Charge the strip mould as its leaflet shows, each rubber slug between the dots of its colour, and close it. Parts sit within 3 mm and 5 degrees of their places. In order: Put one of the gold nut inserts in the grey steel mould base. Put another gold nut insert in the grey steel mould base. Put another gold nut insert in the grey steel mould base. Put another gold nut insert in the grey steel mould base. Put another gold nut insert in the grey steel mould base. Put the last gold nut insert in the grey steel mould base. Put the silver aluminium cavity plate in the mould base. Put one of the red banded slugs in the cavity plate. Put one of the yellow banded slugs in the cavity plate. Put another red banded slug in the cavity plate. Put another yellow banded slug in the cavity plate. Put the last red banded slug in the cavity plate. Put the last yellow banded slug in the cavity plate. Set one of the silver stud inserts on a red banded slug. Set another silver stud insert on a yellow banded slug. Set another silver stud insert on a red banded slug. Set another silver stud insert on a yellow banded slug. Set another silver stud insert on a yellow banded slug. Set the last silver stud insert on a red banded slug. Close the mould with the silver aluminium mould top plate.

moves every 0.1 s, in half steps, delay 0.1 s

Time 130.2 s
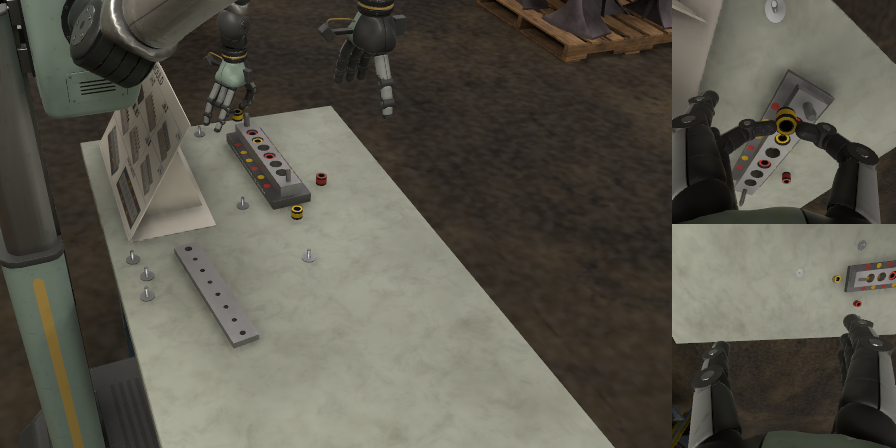C537 R516642545500600499459501591126t500425645i523574647m500574647r477574647e479557481 L444720660500600500565500576019t500521629i523421645m500485630r477414642e394613701

L563498432500516500500e594500455
L553500442500514500500e573502460
L535512460498510499500
L517524480
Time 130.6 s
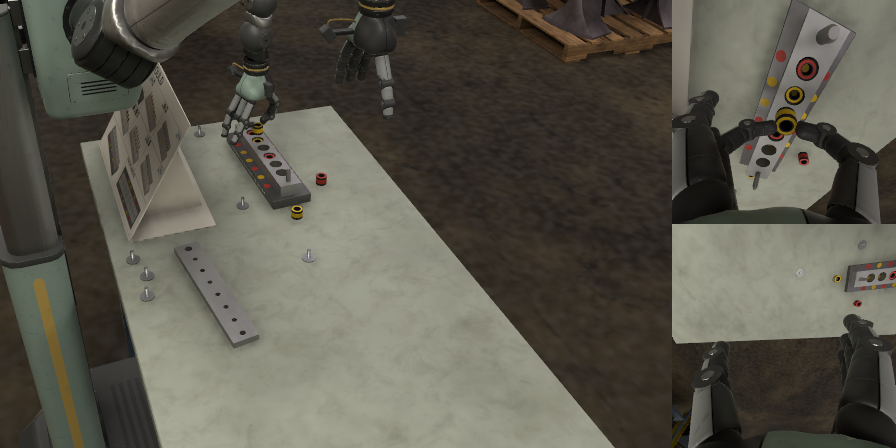C537 R516642545500600499459501591126t500425645i523574647m500574647r477574647e479557481 L458720645499600500573500568019t500521629i523421645m500485630r477414642e414614692

L504526493501502498500
L500518500
L497508501
hold
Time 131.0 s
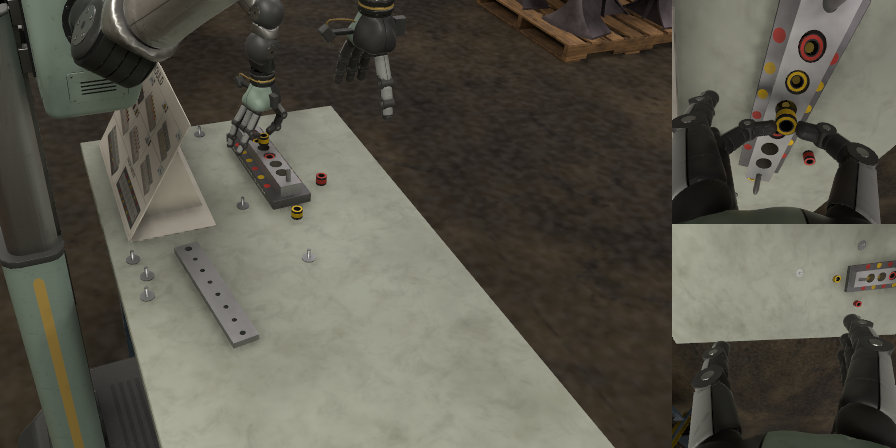C537 R516642545500600499459501591126t500425645i523574647m500574647r477574647e479557481 L460725643500600501575500566019t500521629i523421645m500485630r477414642e418617690

hold
hold
hold
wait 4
L498506499
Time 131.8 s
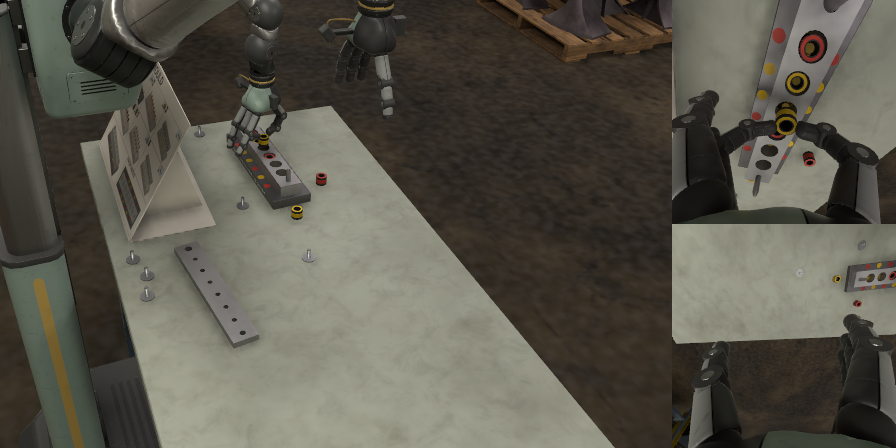C537 R516642545500600499459501591126t500425645i523574647m500574647r477574647e479557481 L460725643500600500575500566019t500521629i523421645m500485630r477414642e417617690

L499514502
L499520502
L498520499
L498522499
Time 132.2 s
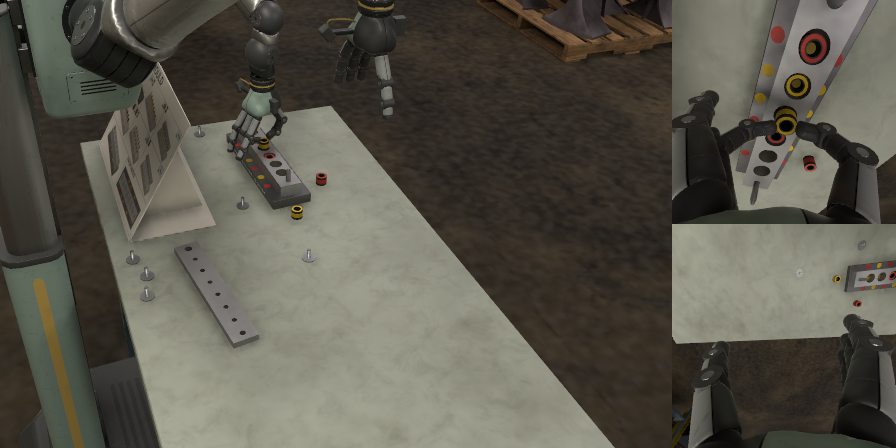C537 R516642545500600499459501591126t500425645i523574647m500574647r477574647e479557481 L460729643500600500575500566019t500521629i523421645m500485630r477414642e418619689

L498520499
L498512499
hold
hold
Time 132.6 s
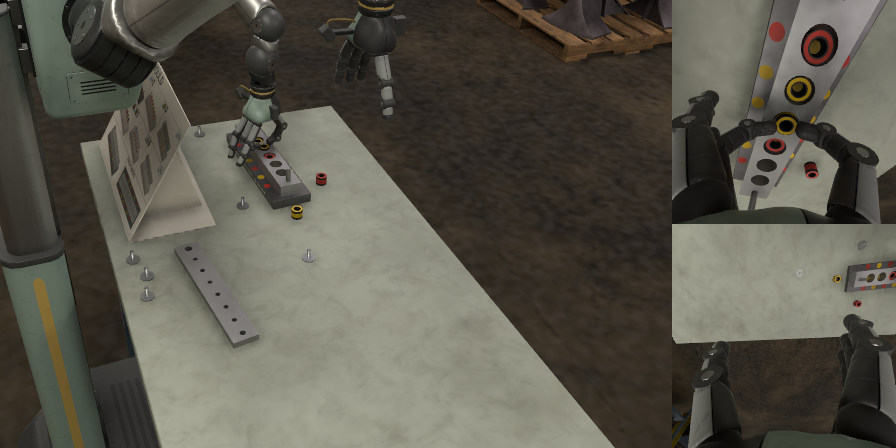C537 R516642545500600499459501591126t500425645i523574647m500574647r477574647e479557481 L460732643500600500575500566019t500521629i523421645m500485630r477414642e418622689

hold
L497498501t500498499m500503499r500499499
Lt500499500m500501500r500499500
Lt500501500m500499500
L498498499
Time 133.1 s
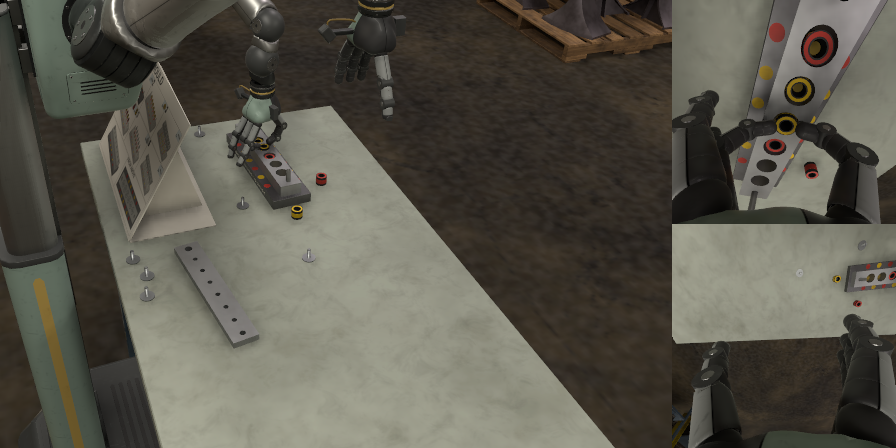C537 R516642545500600499459501591126t500425645i523574647m500574647r477574647e479557481 L460732643500600500575500566019t500521629i523421645m500485630r477415643e418622689

Lt500502500m500498500
L498494499t500504500i500491495m500495500r500494496
L501478498500498500500t500506500i500486492m500491500r500489492
L508462498500494500500t500506500i500486492m500492500
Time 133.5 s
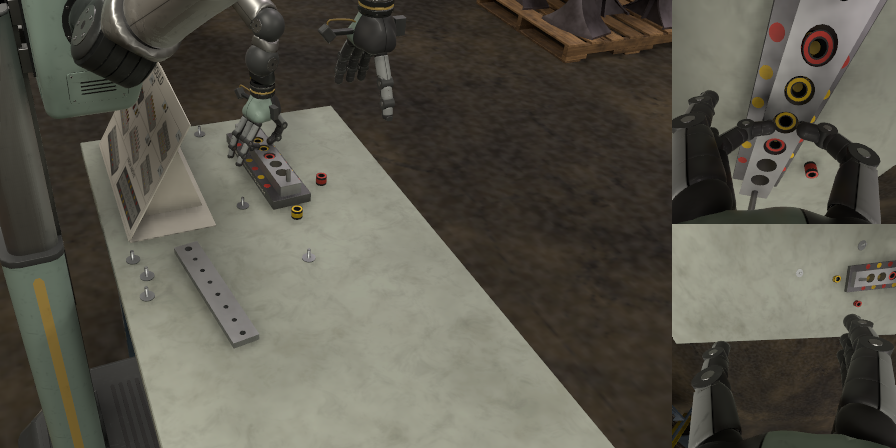C537 R516642545500600499459501591126t500425645i523574647m500574647r477574647e479557481 L460732643500600500575500566023t500523629i523420644m500483630r477412641e418621689

L523458494500482500500t500503500i500488492m500494500r500491493
L540460489500470500500i500490493r500493494
L548468487500466500500i500492494
L550474486500464500500i500495496e535492473
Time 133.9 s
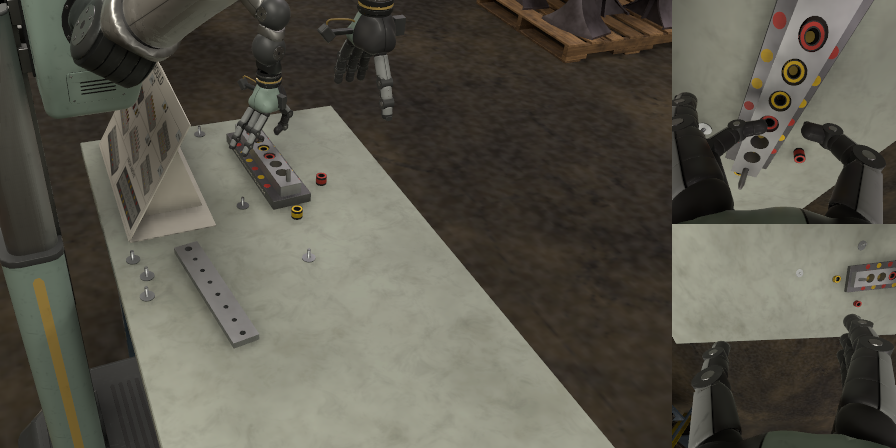C537 R515642545500600499459501591126t500425645i523574647m500574647r477574647e479557481 L466724641500600500566500575036t500528629i523403634m500474630r477401632e420618688

L549480485500462500500i500498498e536492471
L548482487500462500500r500499499
L544488485500462500500i500499499
L543492482498462499500
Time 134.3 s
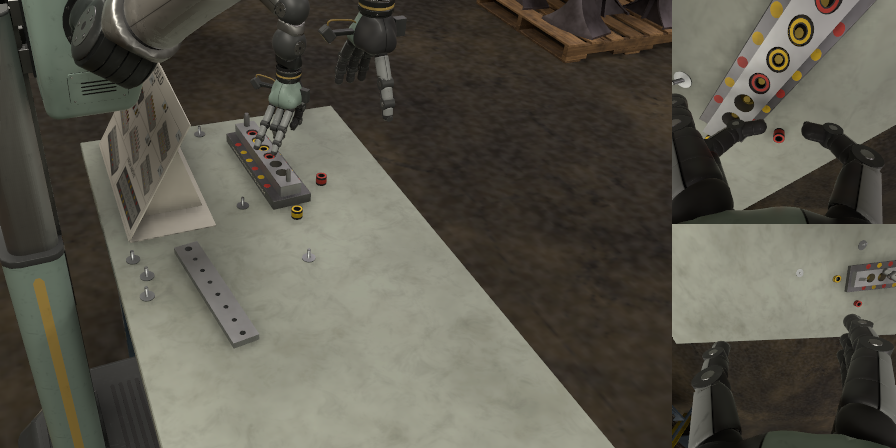C537 R516642545500600499459501591126t500425645i523574647m500574647r477574647e479557481 L477719639500600500542500591037t500528629i523398630m500474630r477398630e427616682

L541500483500464500500
L539506482500464500500
L534514479501464498500
L530522477501462498500
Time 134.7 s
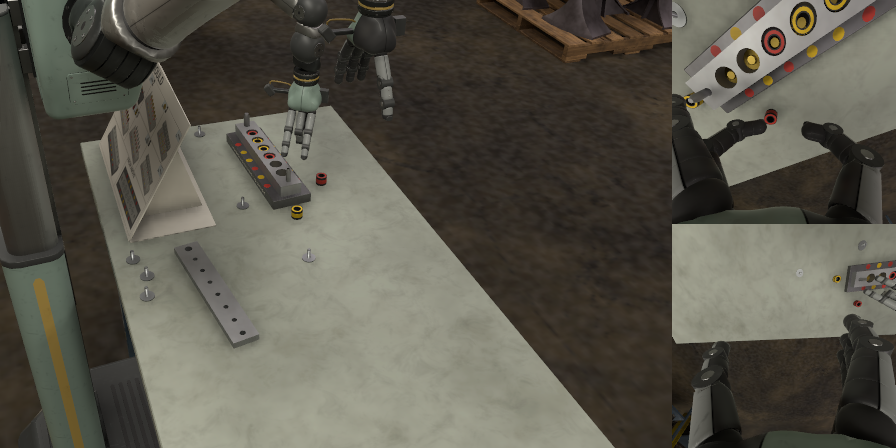C537 R516642545500600499459501591126t500425645i523574647m500574647r477574647e479557481 L487719635499600500515500599037t500528629i523397629m500474630r477398629e433619675

L527530476500462500500
L525534475498464499500
L520532479501470498500
L516526483501476498500
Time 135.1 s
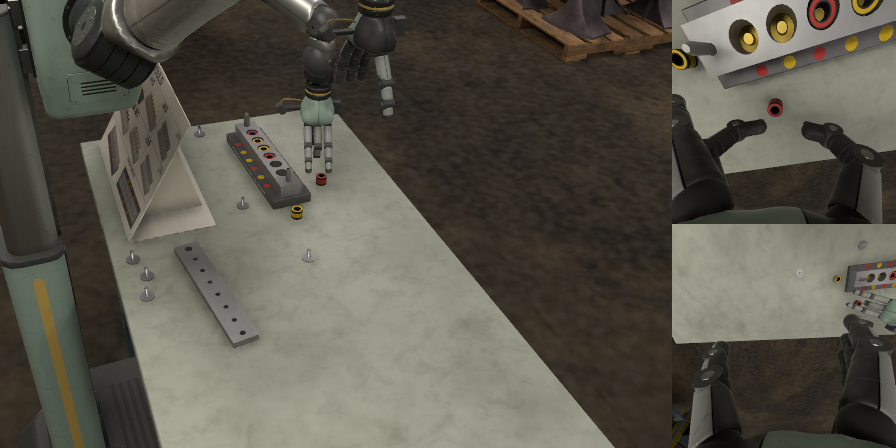C537 R516642545500600499459501591126t500425645i523574647m500574647r477574647e479557481 L493725630499600500490500599037t500528629i523397629m500474630r477398629e438625668

L513522489499484497500
L509522496498490499500
L505516498500494500500
L504512502
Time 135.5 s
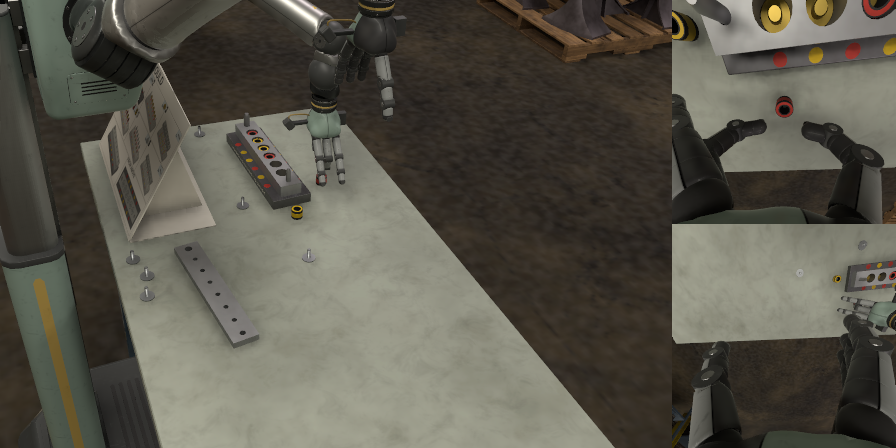C537 R516642545500600499459500591126t500425645i523574647m500574647r477574647e479557481 L497732627500600500473500596037t500528629i523397629m500474630r477398629e440629663

hold
hold
hold
hold
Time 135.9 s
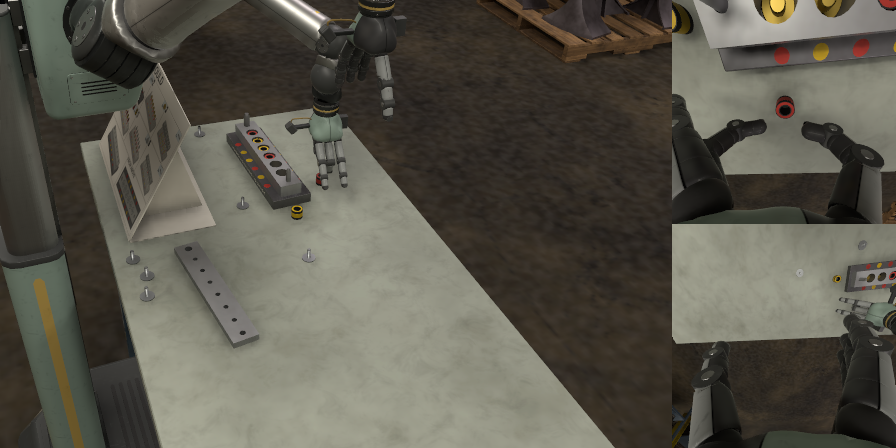C537 R516642545500600499459500591126t500425645i523574647m500574647r477574647e479557481 L498733627500600500472500596037t500528629i523397629m500474630r477398629e441630661

hold
L496522500
L496544500
L496542500
L496524503501500498500
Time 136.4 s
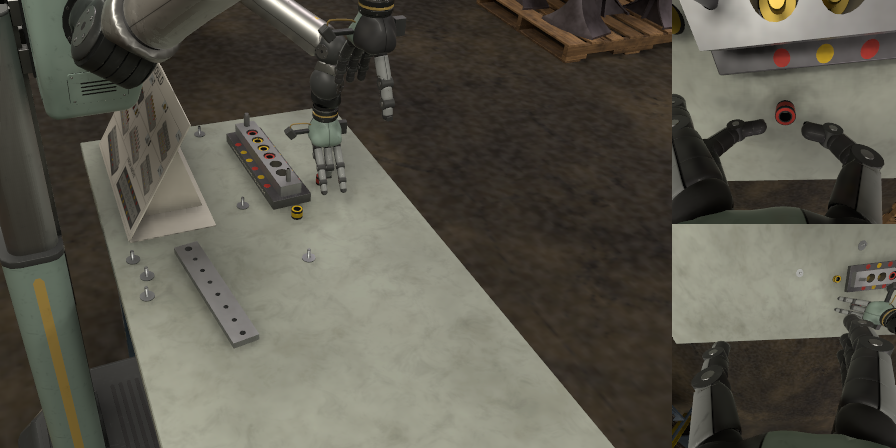C537 R516642545500600499459500591126t500425645i523574647m500574647r477574647e479557481 L498737627500600500472500596037t500528629i523397629m500474630r477398629e441633660

L497510501
L496502500
hold
hold
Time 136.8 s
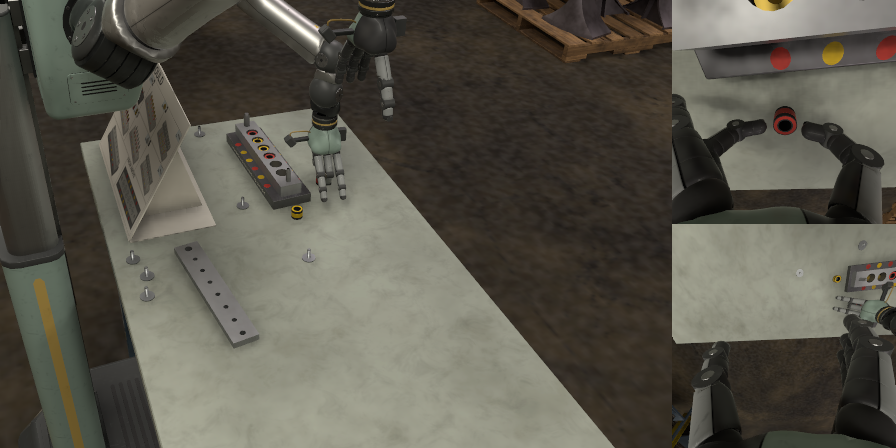C537 R516642545500600499459500591126t500425645i523574647m500574647r477574647e479557481 L498742627500600500472500596037t500528629i523397629m500474630r477398629e441635659

Lt500498500m500502500
Lt500495500m500505500
hold
Lt500496500m500505500
Lt500497500m500505500
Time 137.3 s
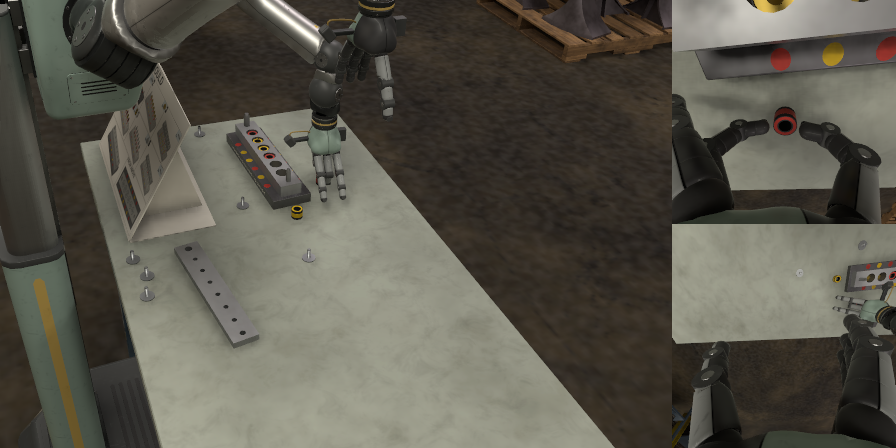C537 R516642545500600499459500591126t500425645i523574647m500574647r477574647e479557481 L497742627500600500472500596030t500525629i523397629m500478630r477398629e441635659

Lm500505500
Lt500497500m500505500
Lt500497500m500502500
Lt500500499m500502499
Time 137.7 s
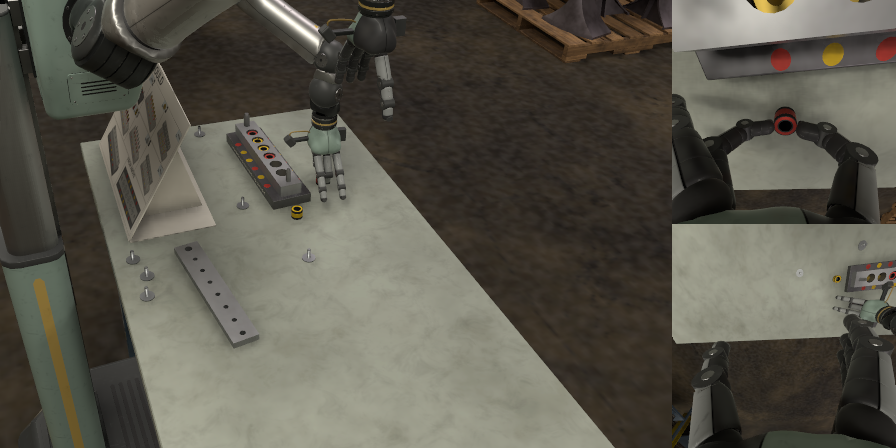C537 R516642545500600499459500591126t500425645i523574647m500574647r477574647e479557481 L497742627500600500472500596022t500522629i523397629m500483631r477398629e441635659

Lt500498498i500504504m500505497r500504504
Li500506505r500506505
Lt500497499i500506505m500506498r500506505
Lt500497499i500506505r500506505
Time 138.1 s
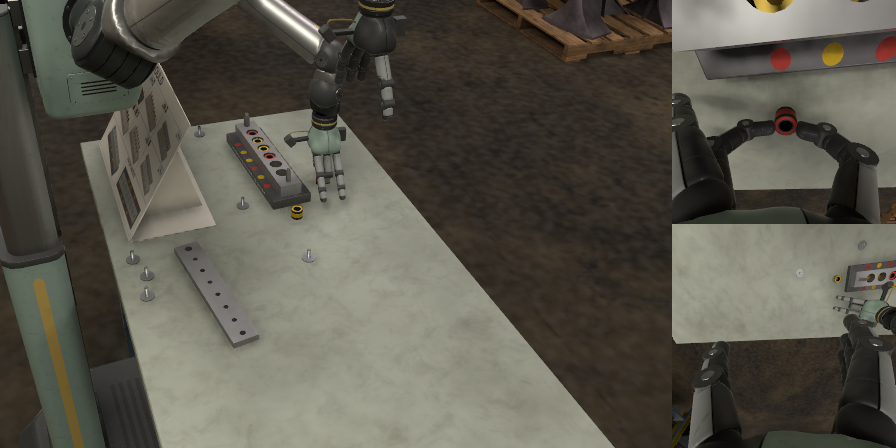C537 R516642545500600499459500591126t500425645i523574647m500574647r477574647e479557481 L497742627500600500472500596021t500522629i523400632m500483630r477400632e441635659

Li500506505r500506505
hold
L497498501i500502501r500502501
L497490501
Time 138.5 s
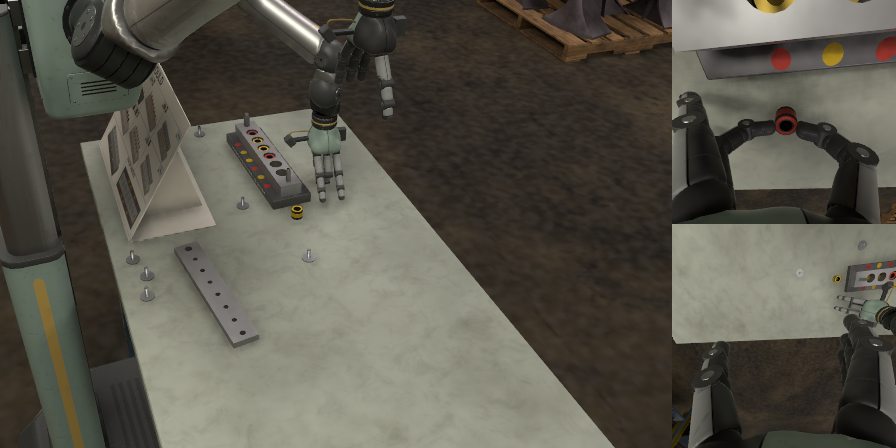C537 R516642545500600499459500591126t500425645i523574647m500574647r477574647e479557481 L497742627500600500472500596020t500522629i523407637m500484630r477407637e441635659

L496476500500502500500
L496452500500506500500t500495498i500498498m500506498r500498498e500468513
L492434498500512500500e502456517
L487430495500522500500i500497498r500497498e502454517
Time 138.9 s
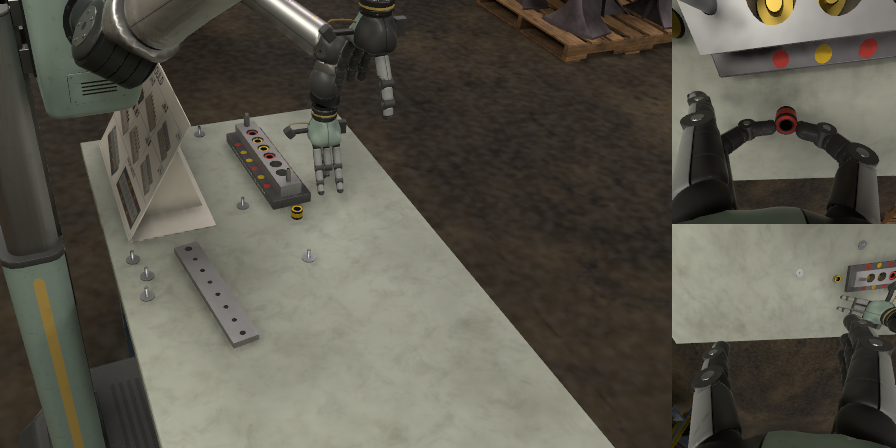C537 R516642545500600499459500591126t500425645i523574647m500574647r477574647e479557481 L497734627500600500475500597020t500521629i523412641m500484631r477412641e441632661

L482436491500532500500
L482450491500536500500i500498498r500497498
L481462490500538500500
L478472491500538500500i500499499m500507496r500499499
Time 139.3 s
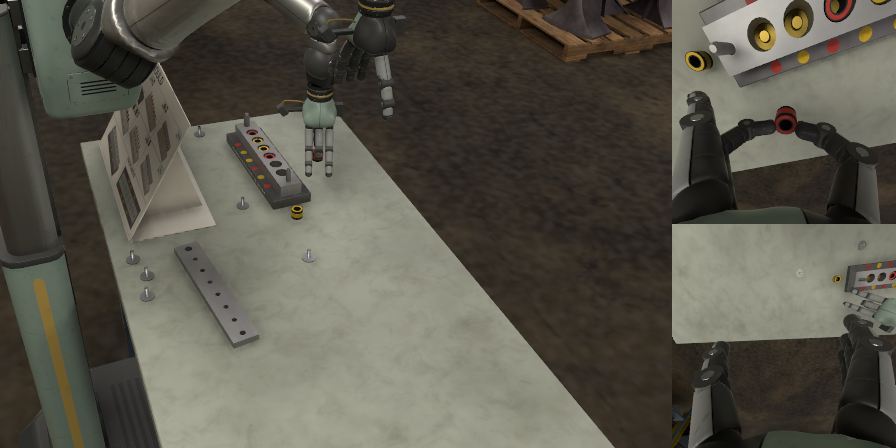C537 R516642545500600499459500591126t500425645i523574647m500574647r477574647e479557481 L494722624501600500499500600020t500521629i523413641m500484631r477412640e440623665

L475480491499538502500
L473484490499538502500
L472488489500536500500
L470492489500536500500
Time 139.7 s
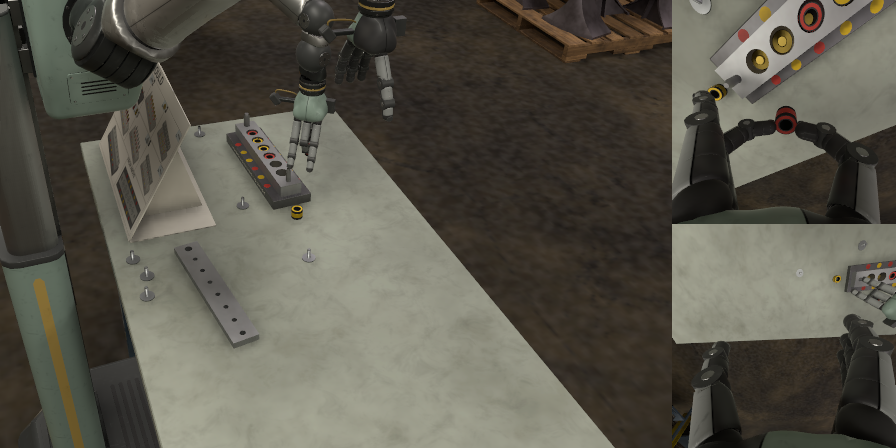C537 R516642545500600499459500591126t500425645i523574647m500574647r477574647e479557481 L490718622500600500524500597019t500521629i523415643m500484631r477414642e439619668

L470496489500538500500
L467500489500538500500
L465504488500536500500
L465506488500536500500
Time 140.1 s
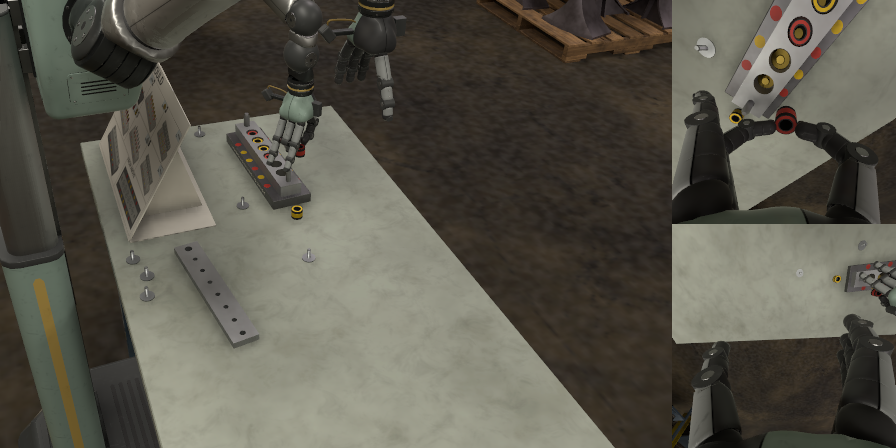C537 R516642545500600499459500591126t500425645i523574647m500574647r477574647e479557481 L483718620500600500554500584019t500521629i523415643m500484631r477415642e438617670

L465506488500536500500
L467508489500534500500e499494502
L469510490500532500500
L477516492500524500500
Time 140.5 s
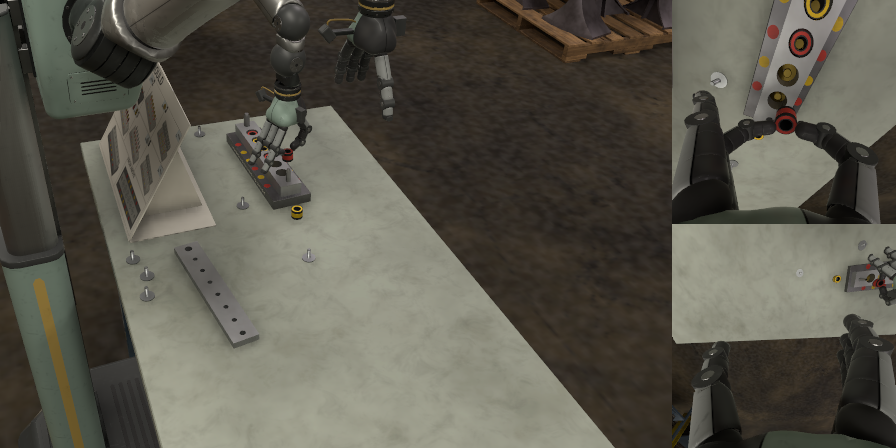C537 R516642545500600499459500591126t500425645i523574647m500574647r477574647e479557481 L476720617500600500574500567019t500521629i523415643m500484631r477415642e437616671

L482522495500516500500
L490524497
L496520500
L497510501500500500500
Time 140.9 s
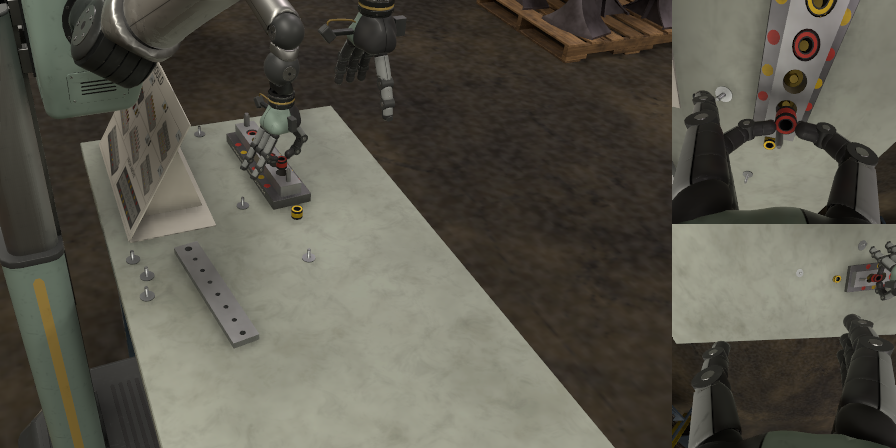C537 R516642545500600499459500591126t500425645i523574647m500574647r477574647e479557481 L473725616500600500581500559019t500521629i523415643m500484631r477415642e437618670

hold
L497498501
hold
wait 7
L497506501
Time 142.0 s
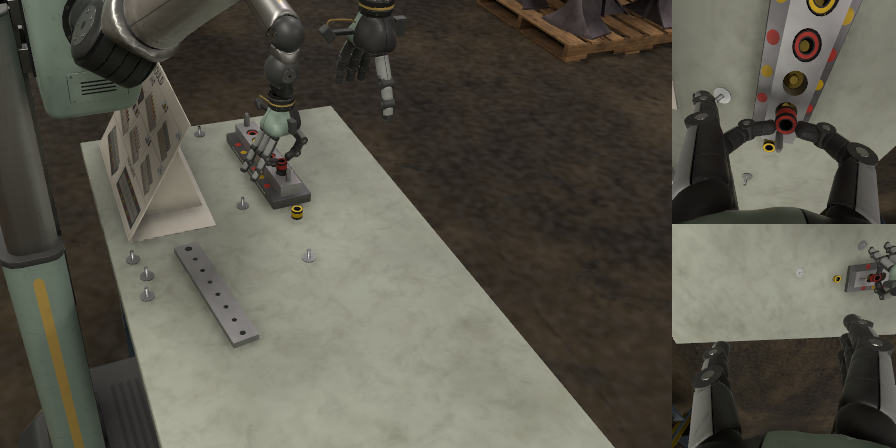C537 R516642545500600499459500591126t500425645i523574647m500574647r477574647e479557481 L473725616500600500581500559019t500521629i523415643m500484631r477415642e438619670

L500512500
L498518499
L498522499
L498522499
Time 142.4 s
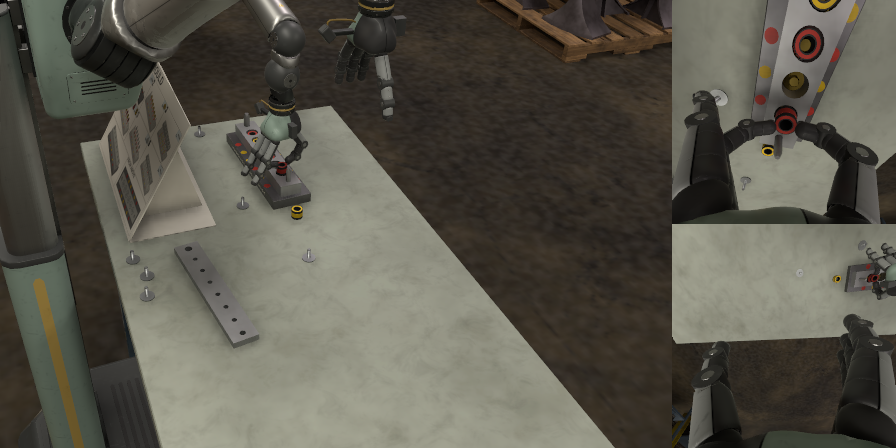C537 R516642545500600499459500591126t500425645i523574647m500574647r477574647e479557481 L473729616500600500581500559019t500521629i523415643m500484631r477415642e438621669

L497520501
L495512502
L497504501
hold
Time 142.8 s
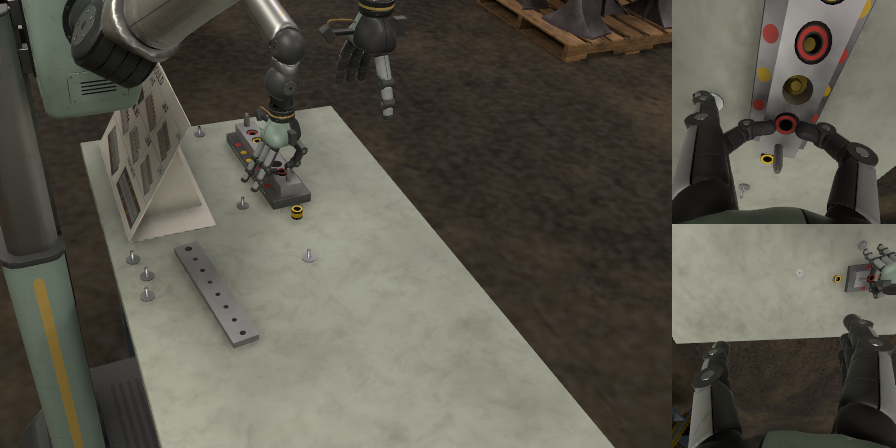C537 R516642545500600499459500591126t500425645i523574647m500574647r477574647e479557481 L473732616500600500581500559019t500521629i523415643m500484631r477415642e438624669

hold
L497496501t500497499i500496498m500505497r500497498
Lt500499499i500499499m500502499r500499499
Lt500501500i500501500m500499500r500499500
hold
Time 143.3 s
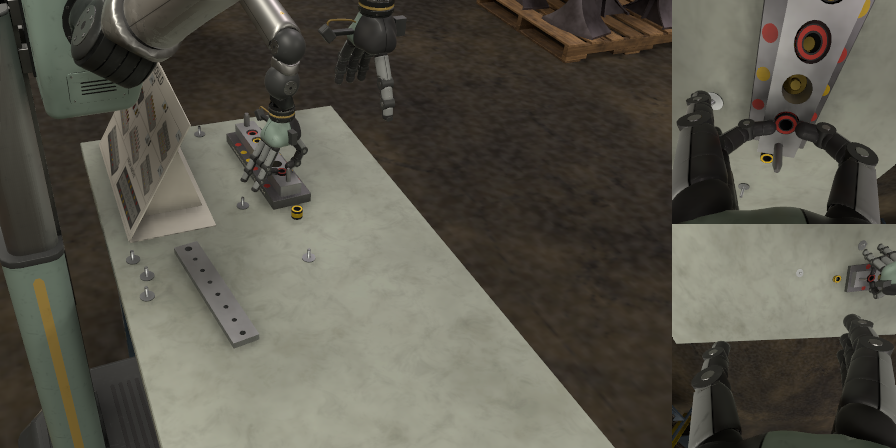C537 R516642545500600499459500591126t500425645i523574647m500574647r477574647e479557481 L473732616500600500581500559019t500521629i523414642m500484631r477416643e438624669

Lt500501500i500503502m500498500r500498499
L497494501t500503500i500495498m500495500r500493495
L498480499t500506500i500488492m500492500r500491494
L501466494t500506500i500490493m500492500r500487491
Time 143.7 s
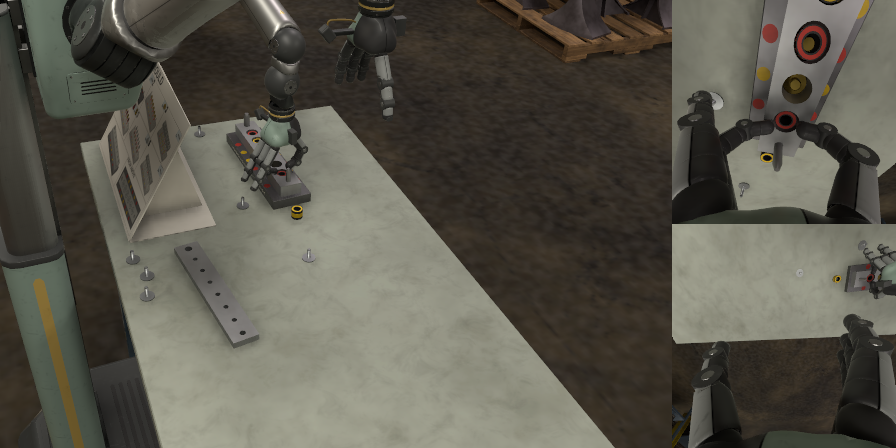C537 R516642545500600499459500591126t500425645i523574647m500574647r477574647e479557481 L473731616500600500581500559025t500523629i523413641m500481631r477413641e438623669

L516460470t500504500i500488491
L533466443r500494495
L536492424r500496497
L532516419r500496497e538518425
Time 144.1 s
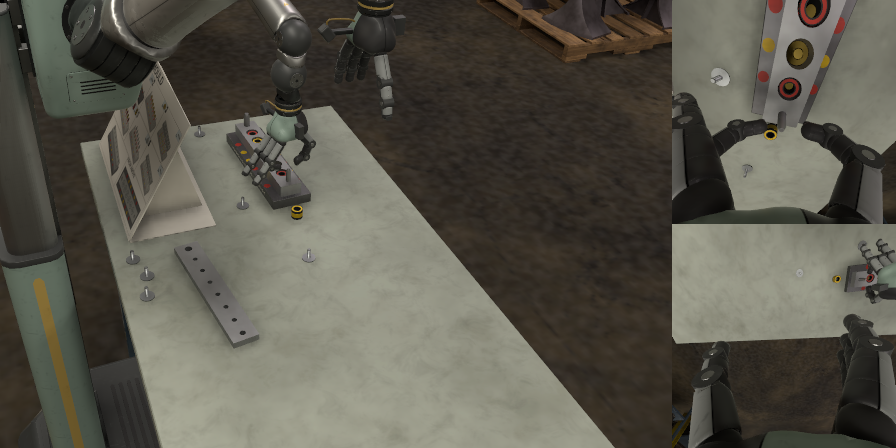C537 R515642545500600499459501591126t500425645i523574647m500574647r477574647e479557481 L479724607500600500581500559036t500528629i523402633m500474631r477403634e442620664

L520526432i500496496r500493494e528520434
L513524450r500496496e518520449
L505522469r500498498e513514464
L504518484i500497498r500499499e505514478
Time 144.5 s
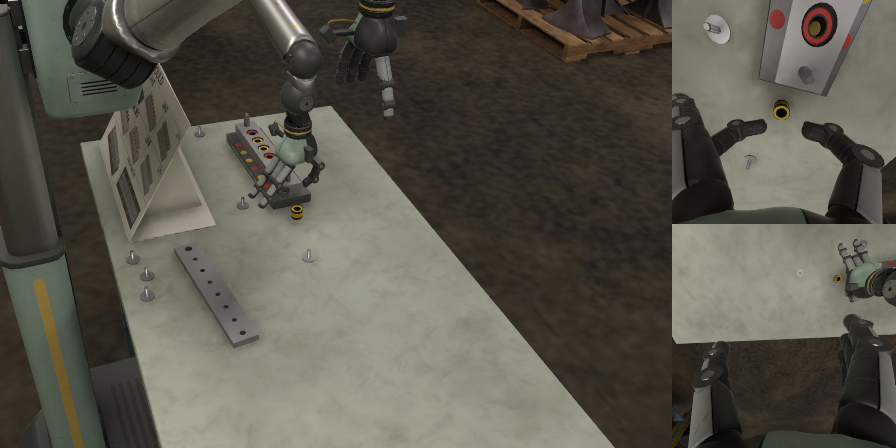C537 R516642544500600500459500591126t500425645i523574647m500574647r477574647e479557481 L483730593500600500581500559037t500528629i523401632m500474631r477399630e448624650

L502514492e503510486
L501510494i500497497e501508489
L499506497
hold
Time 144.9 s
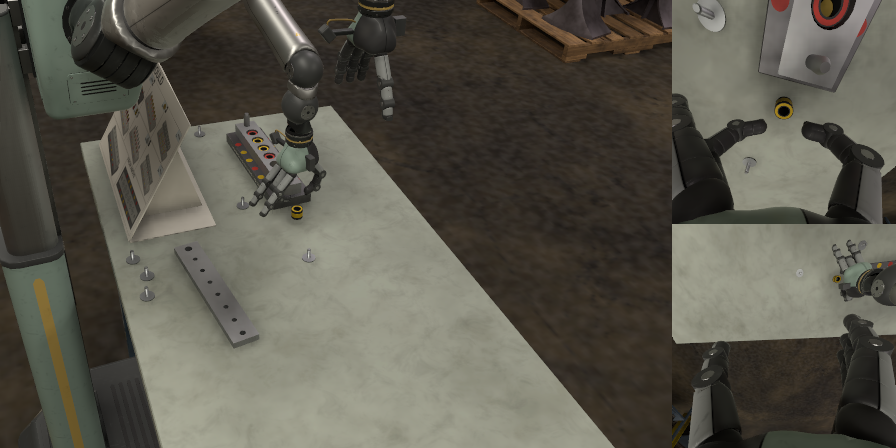C537 R516642545500600499459501591126t500425645i523574647m500574647r477574647e479557481 L484733592500600500581500559037t500528629i523398630m500474631r477397629e449626646

hold
hold
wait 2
L498498504
hold
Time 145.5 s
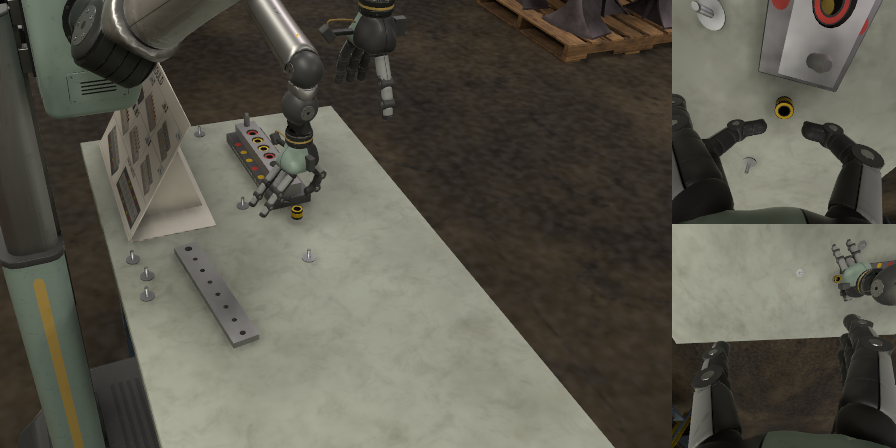C537 R516642545500600499459500591126t500425645i523574647m500574647r477574647e479557481 L484733591500600500581500559037t500528629i523398629m500474631r477397629e449627646

hold
hold
L495522502
L492542502
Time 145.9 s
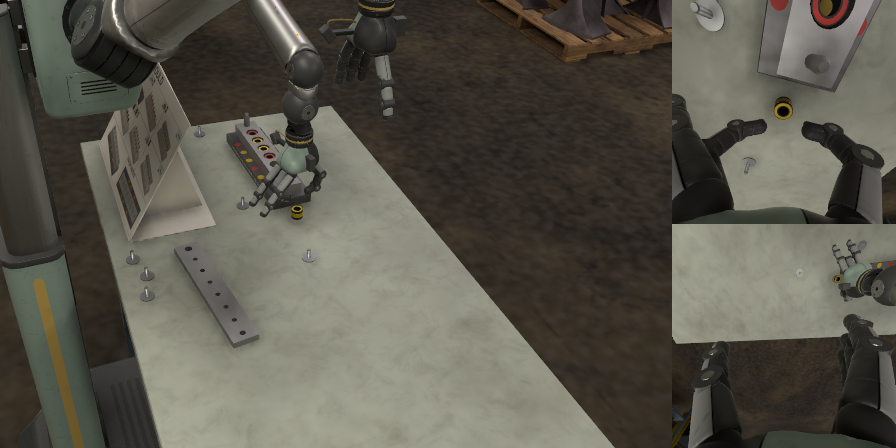C537 R516642545500600499459500591126t500425645i523574647m500574647r477574647e479557481 L484734592500600500581500559037t500528629i523398629m500474631r477397629e449627646

L493540501
L497524501
L497510501
hold
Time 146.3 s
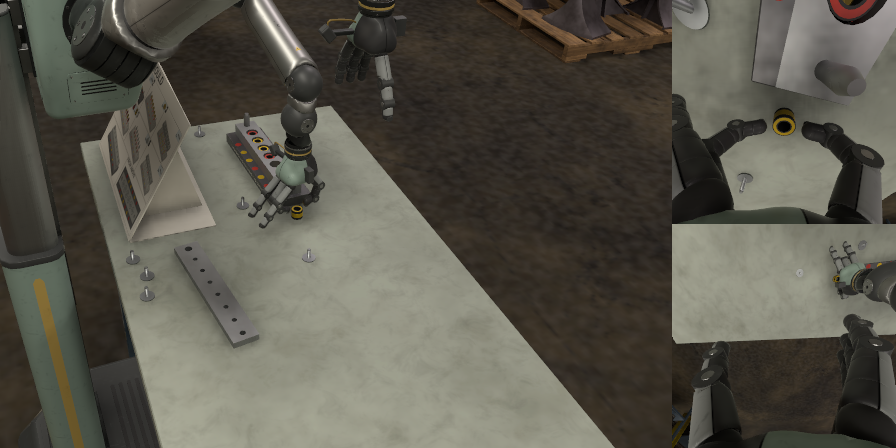C537 R516642545500600499459500591126t500425645i523574647m500574647r477574647e479557481 L484742592500600500581500559037t500528629i523398629m500474631r477397629e448631644

L497498501
hold
Lt500498500m500502500
Lt500495500m500505500
Lt500495500m500505500
Lt500496500m500505500
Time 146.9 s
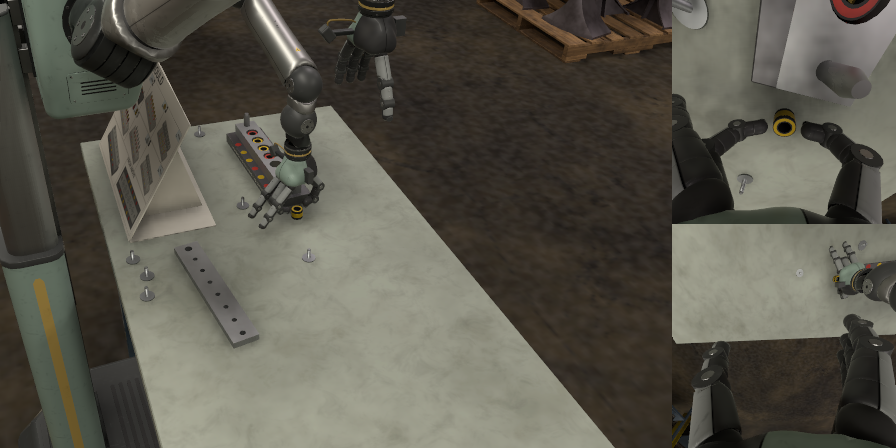C537 R516642545500600499459500591126t500425645i523574647m500574647r477574647e479557481 L484742592500600500581500559035t500527629i523398629m500475631r477397629e448632644

Lt500497500m500505500
Lm500505500
Lt500497500m500505500
Lt500496500m500505500
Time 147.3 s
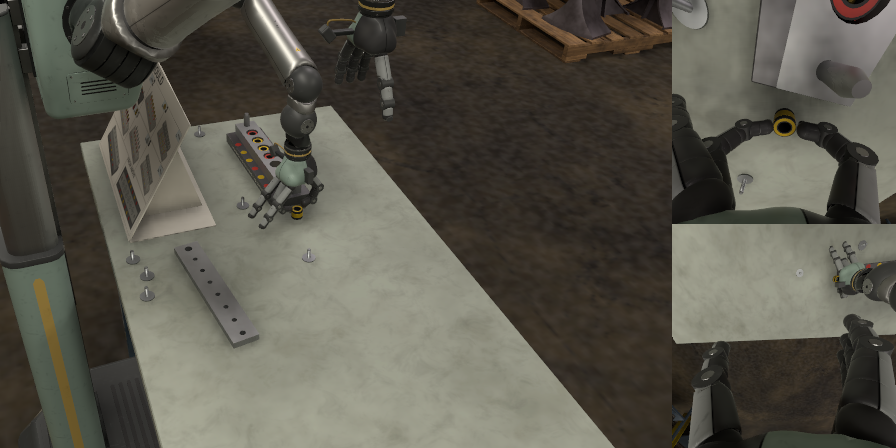C537 R516642545500600499459500591126t500425645i523574647m500574647r477574647e479557481 L484742592500600500581500559023t500522629i523398629m500482631r477397629e448632644

Lt500500499m500501499
Lt500499498i500502502m500504497r500502502
Lt500498498i500506505m500506497r500506505
Li500506505m500505498r500506505
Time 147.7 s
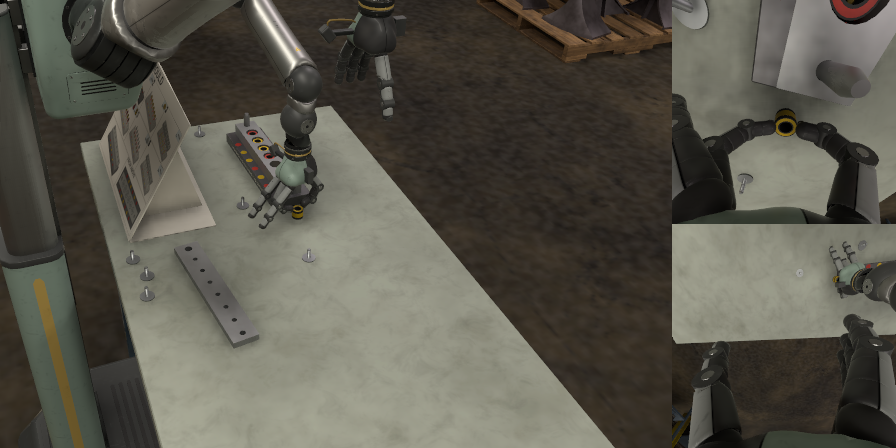C537 R516642545500600499459500591126t500425645i523574647m500574647r477574647e479557481 L484741592500600500581500559020t500522629i523398630m500484630r477398630e448632644

Lt500496499i500506505m500506498r500506505
Li500506505r500506505
Li500507505r500506505
L497498501i500507505m500507497r500506504
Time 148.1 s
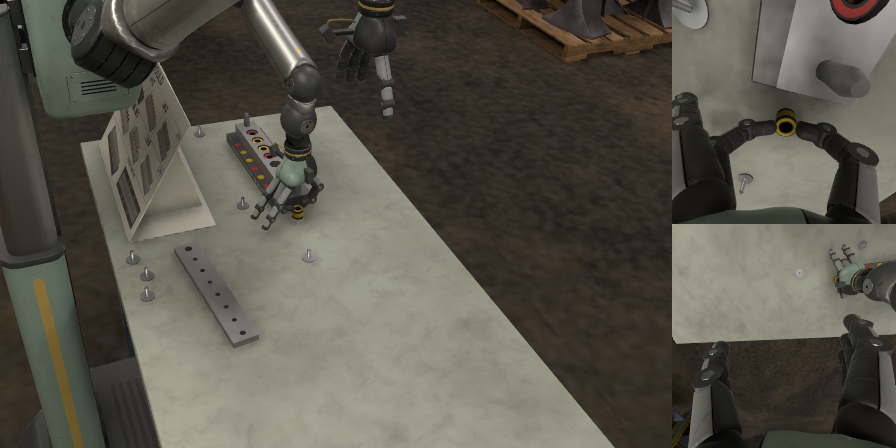C537 R516642545500600499459500591126t500425645i523574647m500574647r477574647e479557481 L484741592500600500581500559019t500521629i523406636m500485630r477406636e448632644

L497490501i500506504
L497476501t500496498i500506503r500503502
L496454500i500504502m500506497r500505503
L497434505i500504502
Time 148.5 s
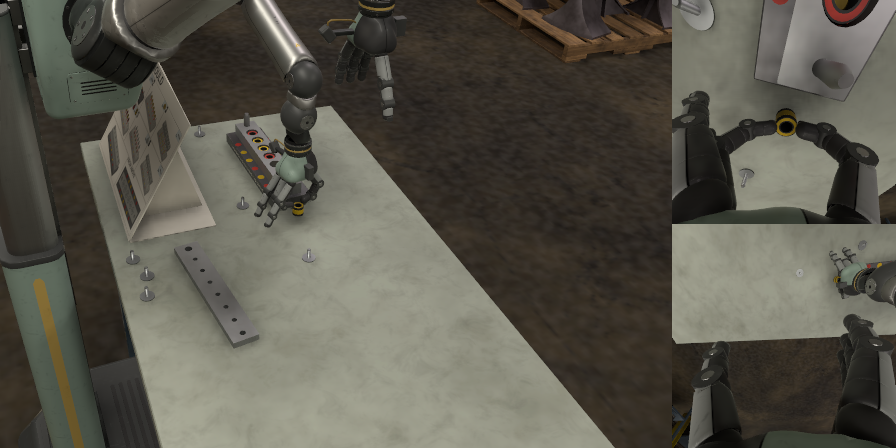C537 R516642545500600499459500591126t500425645i523574647m500574647r477574647e479557481 L484738592500600500581500559019t500522629i523414642m500485630r477411640e448630645

L501416528i500505502
L505412550
L505416568i500504502r500502501e484436555
L497430578i500503501e474444561
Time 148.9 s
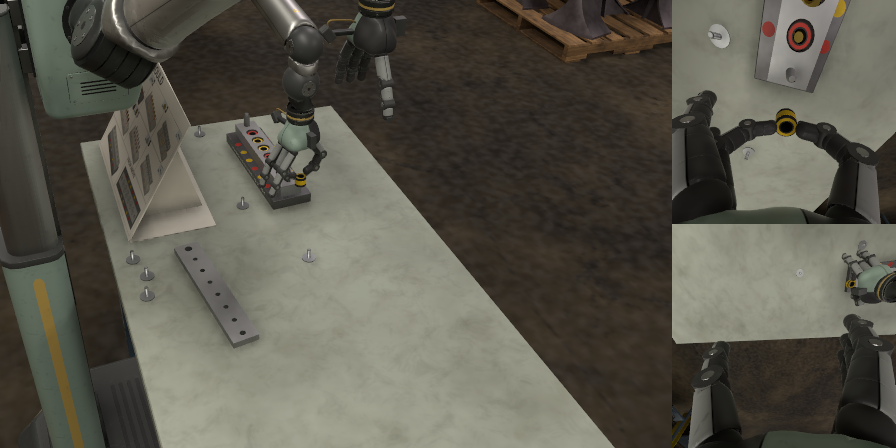C537 R516642545500600500459500591126t500425645i523574647m500574647r477574647e479557481 L485721599500600500581500559019t500521629i523420644m500485630r477415642e447620653

L470466582
L443506581r500502501
L433526575
L436528566
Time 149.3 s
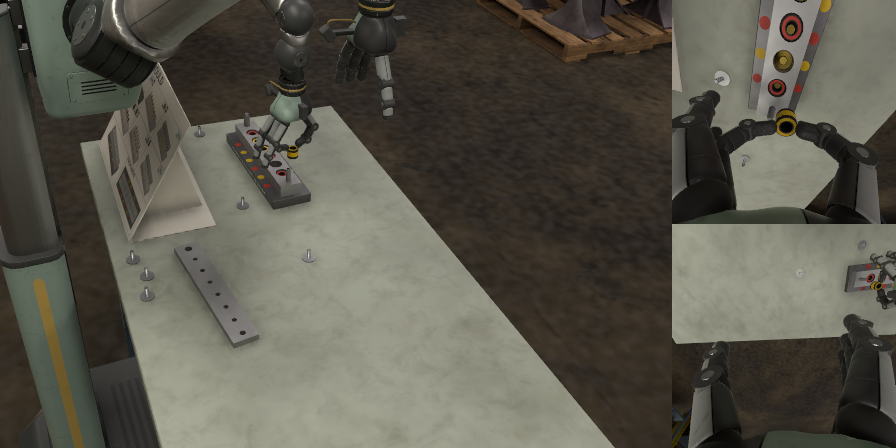C537 R516642545500600500459500591126t500425645i523574647m500574647r477574647e479557481 L477716617500600500581500559019t500521629i523422645m500485630r477417643e439613668

L453532545
L473534524
L488528510r500502501
L495522502
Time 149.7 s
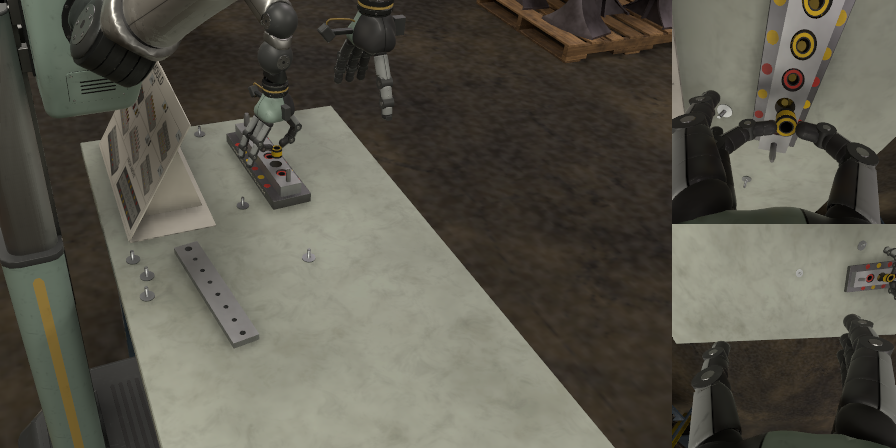C537 R515642545500600499459501591126t500425645i523574647m500574647r477574647e479557481 L469723625500600500581500559019t500521629i523422645m500485630r477418644e431617678

L500510500
hold
L497498501
hold
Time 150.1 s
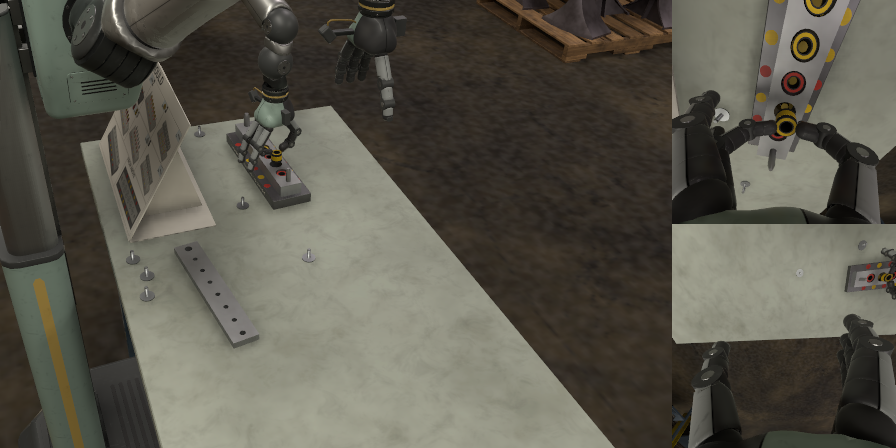C537 R516642545500600499459500591126t500425645i523574647m500574647r477574647e479557481 L469725625500600500581500559019t500521629i523422645m500485630r477419644e431619678

hold
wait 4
L496508500
L496516500
L496518500
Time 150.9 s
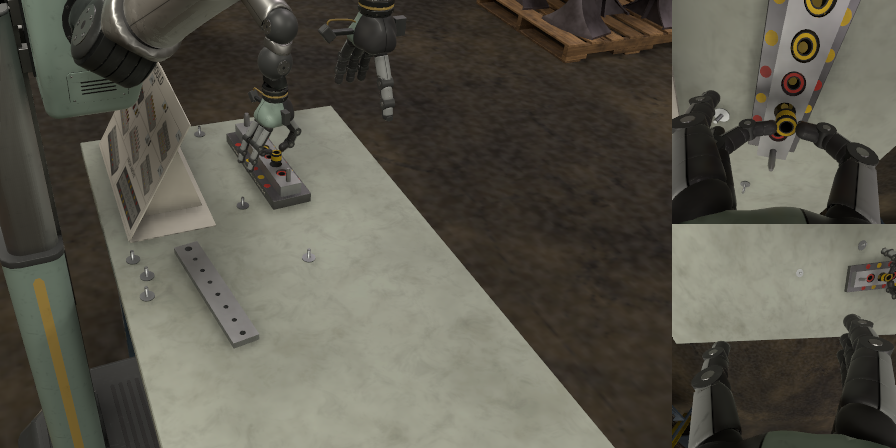C537 R516642545500600499459500591126t500425645i523574647m500574647r477574647e479557481 L469726625500600500581500559019t500521629i523422645m500485630r477419644e431619678

L498518499
L498522499
L497522501
L497514501
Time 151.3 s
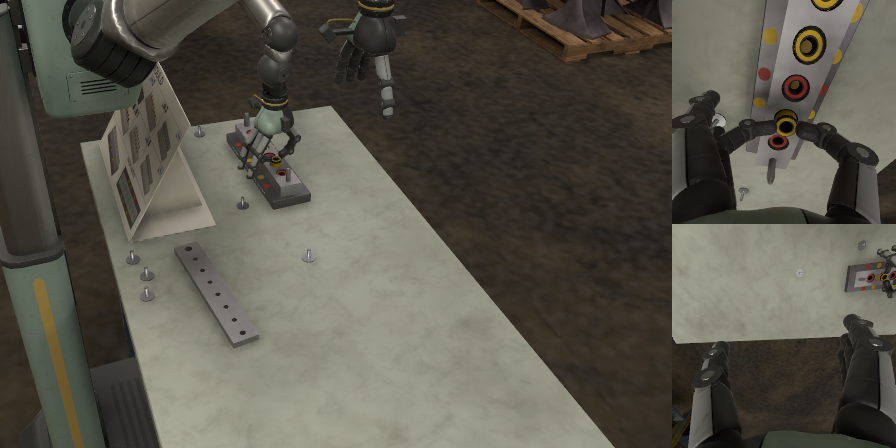C537 R516642545500600499459501591126t500425645i523574647m500574647r477574647e479557481 L469731625500600500581500559019t500521629i523422645m500485630r477419644e431622677

L497504501
L497498501
hold
Lt500497498m500504498
